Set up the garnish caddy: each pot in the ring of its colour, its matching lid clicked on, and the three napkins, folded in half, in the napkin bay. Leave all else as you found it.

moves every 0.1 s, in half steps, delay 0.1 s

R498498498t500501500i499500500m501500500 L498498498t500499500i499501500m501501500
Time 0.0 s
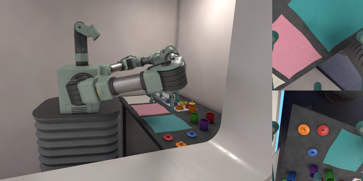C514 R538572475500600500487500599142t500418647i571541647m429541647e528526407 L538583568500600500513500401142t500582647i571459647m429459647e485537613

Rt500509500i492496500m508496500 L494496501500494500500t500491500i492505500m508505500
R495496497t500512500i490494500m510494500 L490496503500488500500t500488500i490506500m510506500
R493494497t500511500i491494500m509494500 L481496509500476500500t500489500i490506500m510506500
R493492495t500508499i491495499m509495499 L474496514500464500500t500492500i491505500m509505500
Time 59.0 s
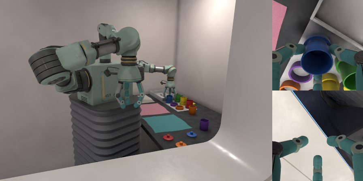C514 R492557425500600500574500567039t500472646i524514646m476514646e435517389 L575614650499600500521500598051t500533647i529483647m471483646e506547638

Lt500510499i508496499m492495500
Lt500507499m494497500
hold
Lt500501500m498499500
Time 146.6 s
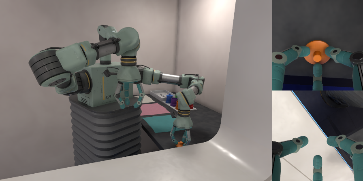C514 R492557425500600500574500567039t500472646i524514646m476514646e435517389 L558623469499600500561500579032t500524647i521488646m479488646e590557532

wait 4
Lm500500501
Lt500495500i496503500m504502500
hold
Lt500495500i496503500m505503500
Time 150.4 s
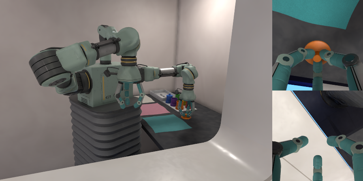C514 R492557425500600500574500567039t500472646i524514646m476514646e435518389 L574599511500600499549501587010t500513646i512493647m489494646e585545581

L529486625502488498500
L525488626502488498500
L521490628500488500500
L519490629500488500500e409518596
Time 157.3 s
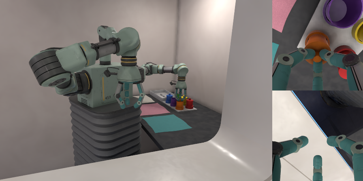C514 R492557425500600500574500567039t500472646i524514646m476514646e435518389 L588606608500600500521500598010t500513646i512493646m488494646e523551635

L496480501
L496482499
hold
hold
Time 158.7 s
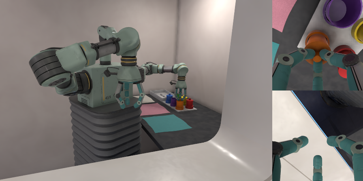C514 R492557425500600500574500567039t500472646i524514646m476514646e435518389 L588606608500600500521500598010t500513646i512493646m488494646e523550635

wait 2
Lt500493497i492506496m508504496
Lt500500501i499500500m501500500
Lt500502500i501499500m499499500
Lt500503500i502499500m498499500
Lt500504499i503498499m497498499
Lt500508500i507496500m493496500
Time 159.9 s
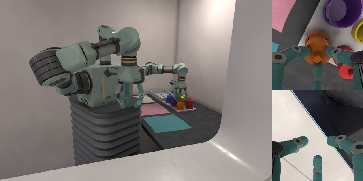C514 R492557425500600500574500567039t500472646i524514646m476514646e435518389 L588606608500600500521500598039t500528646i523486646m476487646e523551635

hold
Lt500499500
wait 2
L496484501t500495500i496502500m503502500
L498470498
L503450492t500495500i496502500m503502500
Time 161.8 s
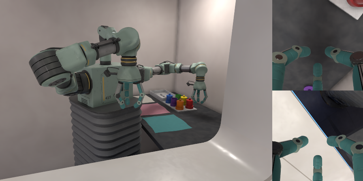C514 R492557425500600500574500567039t500472646i524514646m476514646e435518389 L615601575502600499521500598031t500524646i520488646m480488646e558547618

L577510406e582494413
L575508406499500496500e577494408
Re504498497 L577508406e574490402
L575510406
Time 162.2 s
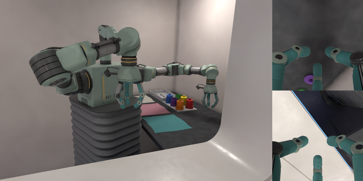C514 R492557425500600500574500567039t500472646i524514646m476514646e435517389 L629603559503600499521500598032t500524646i520488646m479488647e571546604

L577508406499500496500
L577506406
L575510406499500496500
L575512406
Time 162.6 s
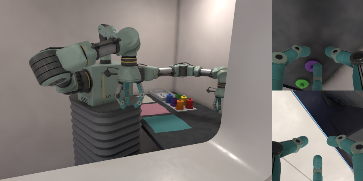C514 R492557425500600500574500567039t500472646i524514646m476514646e435517389 L642605543504600499521500598032t500524646i520488646m479488647e582546586

L571516409499500496500
L560528424
L542542445
L524546468
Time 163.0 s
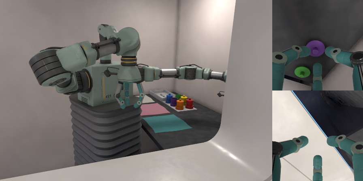C514 R492557425500600500574500567039t500472646i524514646m476514646e435517389 L654608528505600499521500598032t500524646i520488646m479488647e590547564

L510542484
L501526496
hold
hold
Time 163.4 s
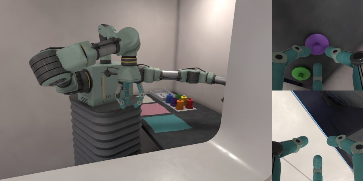C514 R492557425500600500574500567039t500472646i524514646m476514646e435517389 L658616524505600499521500598032t500524646i520488646m479488647e591551556

hold
hold
hold
hold
L494496503
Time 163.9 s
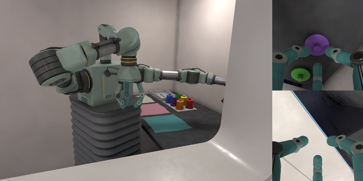C514 R492557425500600500574500567039t500472646i524514646m476514646e435517389 L658617524506600499521500598032t500524646i520488646m479488647e591551556

hold
hold
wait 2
L494496501
L494500501
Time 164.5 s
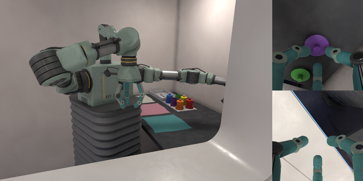C514 R492557425500600500574500567039t500472646i524514646m476514646e435517389 L658617524506600499521500598032t500524646i520488646m479488647e591551556

L494504501
L494506501
L494506501
L494506501
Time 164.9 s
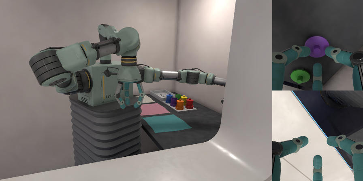C514 R492557425500600500574500567039t500472646i524514646m476514646e435517389 L657618524506600499521500598032t500524646i520488646m479488647e591552556

L494506501
L494506501
L494506501
L494508501
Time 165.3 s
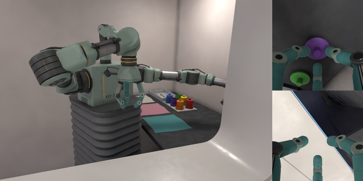C514 R492557425500600500574500567039t500472646i524514646m476514646e435517389 L657619524506600499521500598032t500524646i520488646m479488647e591553557

L496508501
L496506501
L496506499
L496506501
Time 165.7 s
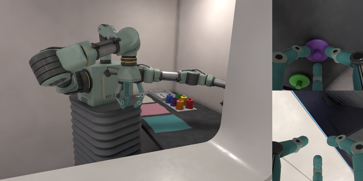C514 R492557425500600500574500567039t500472646i524514646m476514646e435517389 L657621524506600499521500598032t500524646i520488646m479488647e591554557

L496506501
L496506501
L496504501
L494502501
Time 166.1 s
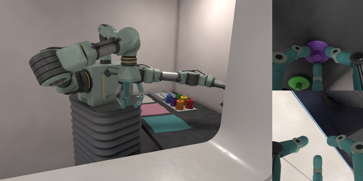C514 R492557425500600500574500567039t500472646i524514646m476514646e435517389 L657623524506600498521500598032t500524646i520488646m479488647e591554556

hold
hold
L496496501i502499501
hold
hold
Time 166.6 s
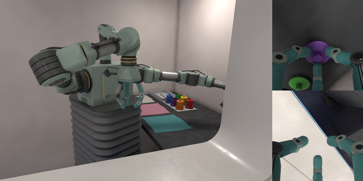C514 R492557425500600500574500567039t500472646i524514646m476514646e435517389 L657623524506600498521500598031t500524646i520489646m479488647e591555556

Li502499501
Li502499502
hold
hold
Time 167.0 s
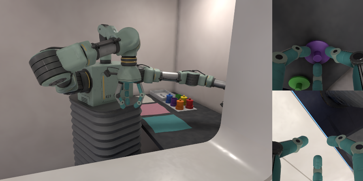C514 R492557425500600500574500567039t500472646i524514646m476514646e435517389 L657623524506600498521500598031t500524646i520489646m479488647e591554556

Li503498501
Lt500499500i500500501m502501500
Lt500496500i496503500m504503500
Li495503500m504503500
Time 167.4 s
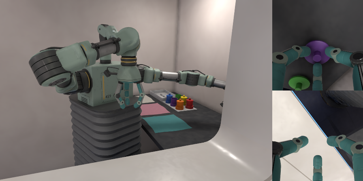C514 R492557425500600500574500567039t500472646i524514646m476514646e435517389 L657623524506600498521500598030t500524646i520489647m480488647e591554556

Lt500496500i495503500m505503500
Lt500496500i495503500m505503500
Lt500496500i495503500m505503500
Lt500496500i495503500m505503500
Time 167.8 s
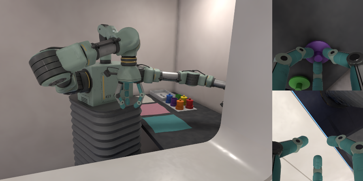C514 R492557425500600500574500567039t500472646i524514646m476514646e435517389 L657623524505600498521500598018t500518646i514492647m485492647e591554556

Lt500496500i495503500m505503500
Lt500496500i499500499m501500499
Lt500497499i495502498m506503497
Lt500493496i489506493m512506493
Lt500489494i483510490m518510490
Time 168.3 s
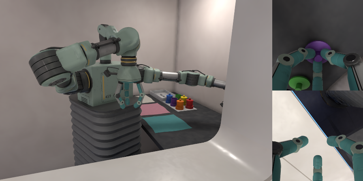C514 R492557425500600500574500567039t500472646i524514646m476514646e435517389 L657623524506600499521500598013t500515647i512493647m488493647e591554556

Lt500488494i483510489m518510489
Lt500489494
hold
Li484509490
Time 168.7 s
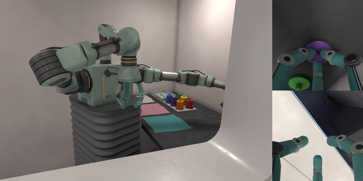C514 R492557425500600500574500567039t500472646i524514646m476514646e435517389 L657623524506600499521500598010t500514646i511494646m489494647e591555556

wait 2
L496484501
L496468501
L496444501
L494426501
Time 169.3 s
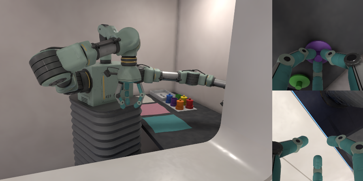C514 R492557425500600500574500567039t500472646i524514646m476514646e435517389 L657621524505600499521500598010t500514646i511495646m489494647e591554557

L489406508
L482394517
L467396537
L452410558
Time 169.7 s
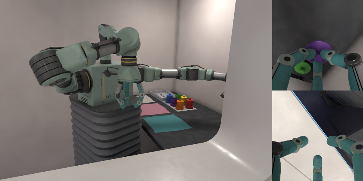C514 R492557425500600500574500567039t500472646i524514646m476514646e435517389 L656606526506600498521500598010t500514646i511495646m489494647e590547560

L439438578
L429462591
L423482596502500502500
L422490599
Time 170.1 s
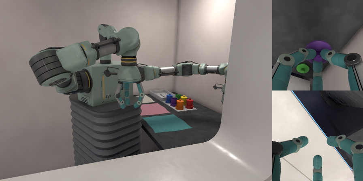C514 R492557425500600500574500567039t500472646i524514646m476514646e435517389 L647596539506600499521500598010t500514646i511495646m489494647e586542577

L424494598
L424496598500500502500
L424496598i483508490m516510490
L422498599
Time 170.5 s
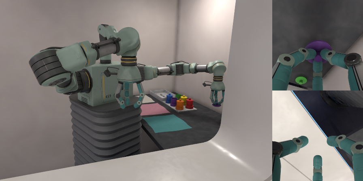C514 R492557425500600500574500567039t500472646i524514646m476514646e435517389 L635596555506600499521499598010t500514646i511495646m489494647e577544596

L422498599
L422498600500500502500
L424496598e423520570
L424496598e421522566
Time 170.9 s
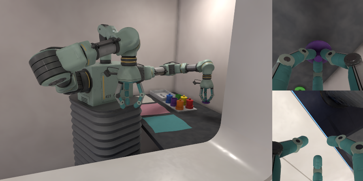C514 R492557425500600500574500567039t500472646i524514646m476514646e435517389 L622596572505600499521500598010t500514646i511494646m488494647e564547612

L424496598
L422498599500500502500
L422498600
L424496598e408506550
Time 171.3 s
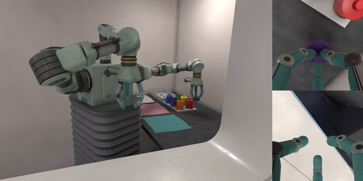C514 R492557425500600500574500567039t500472646i524514646m476514646e435517389 L610596588505600499521500598010t500514646i511494646m488494647e550551623

L424496598e409506544
L424496598
L424496598
L424496598
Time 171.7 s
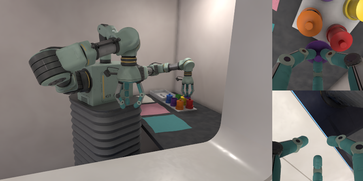C514 R492557425500600500574500567039t500472646i524514646m476514646e435517389 L598596605504600499521500598010t500514646i511494646m488494647e534551631

L424496600502500502500e407490526
L424498598e416496519
L432506587e425498515
L446514571e437506509
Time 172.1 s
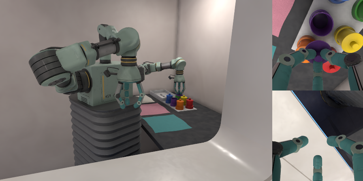C514 R492557425500600500574500567039t500472646i524514646m476514646e435518389 L586596621504600500521499598010t500514646i511494646m488494647e518550636

L462526546
L479528525
L491522509
L496512503
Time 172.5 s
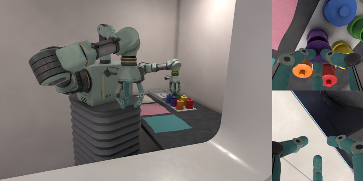C514 R492557425500600500574500567039t500472646i524514646m476514646e435517389 L581600629504600500521499598010t500514646i510494646m488494647e510552638

hold
hold
Li484508491m517509490
hold
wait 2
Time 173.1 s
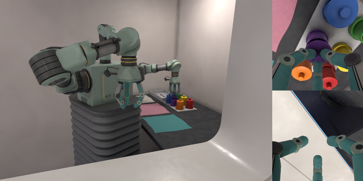C514 R492557425500600500574500567039t500472646i524514646m476514646e435517389 L581601629503600500521499598010t500514646i511494646m489494647e509553638

L498498498
hold
L498498498
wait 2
L498498500
L498502500
L498504500
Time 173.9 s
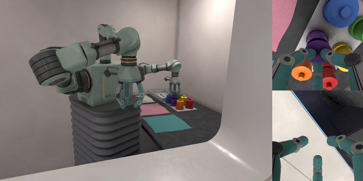C514 R492557425500600500574500567039t500472646i524514646m476514646e435517389 L581601629503600500521499598010t500514646i511494646m489494647e510553638

L496506501
L496508501
L496508501
L496508501
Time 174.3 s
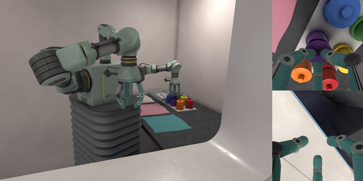C514 R492557425500600500574500567039t500472646i524514646m476514646e435517389 L581603629503600500521499598010t500514646i511494646m489494647e509554638

L498506500
L498506500
L498506500
L496508501
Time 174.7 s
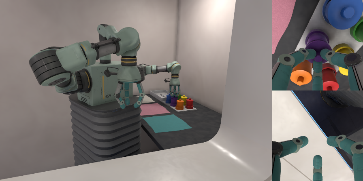C514 R492557425500600500574500567039t500472646i524514646m476514646e435517389 L581605629503600500521499598010t500514646i511494646m489494647e509555637

L496508501
L496508501
L498508500
L498496500
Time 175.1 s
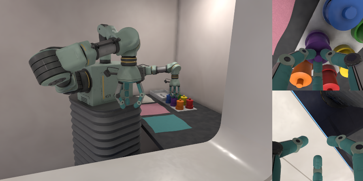C514 R492557425500600500574500567039t500472646i524514646m476514646e435517389 L581606629504600500521499598010t500514646i511494646m489494647e509556637

L498496500
hold
hold
hold
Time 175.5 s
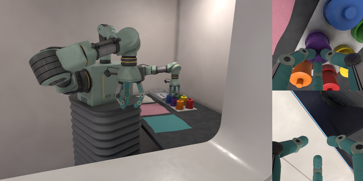C514 R492557425500600500574500567039t500472646i524514646m476514646e436517389 L581606629503600500521499598010t500515646i511494646m489494646e509555637

hold
hold
L498504500
L498508500
L498512500
